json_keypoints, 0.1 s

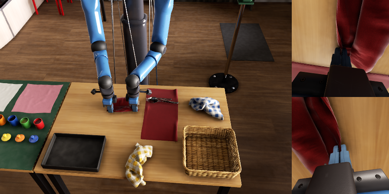R 478 -81 15, 0 0 -100, 100 0 0, 6. L 461 65 15, 1 0 -100, -100 0 -1, 5. Base. Camera 1457 268 1156, -69 -9 -72, -10 99 -3
{"right": {"points": [477.2, -80.5, 134.7, 464.6, -80.5, 14.6, 491.0, -80.5, 14.7]}, "left": {"points": [460.1, 64.6, 134.8, 448.5, 64.5, 14.7, 473.3, 64.5, 14.9]}, "base": [0.0, 0.0, 0.000]}

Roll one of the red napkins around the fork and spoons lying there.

{"right": {"points": [475.1, -80.1, 131.9, 462.5, -80.3, 11.8, 488.4, -80.3, 11.9]}, "left": {"points": [458.0, 65.1, 132.0, 445.5, 64.9, 12.0, 469.7, 65.0, 11.9]}, "base": [-0.1, -0.1, 0.000]}
